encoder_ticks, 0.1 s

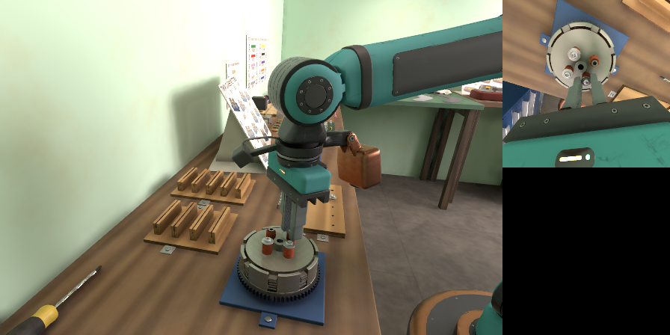R joints -31 5 96 0 79 168, 613 334 87, 0 0 -100, 69 -73 0, 17. Camera 532 744 371, 32 -86 -39, -93 -36 1
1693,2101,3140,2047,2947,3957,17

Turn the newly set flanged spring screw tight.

1695,2102,3139,2047,2949,3819,32
